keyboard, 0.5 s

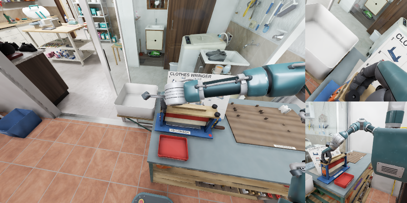R 58 436 371, -2 100 0, 1 0 100, 29, tips 15 25 124, 24 69 125, 6 69 125, -10 40 66, -22 39 60. Base. Camera 635, 0 72 69, 100 0 0

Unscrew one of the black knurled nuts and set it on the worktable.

> k1 e57 x1
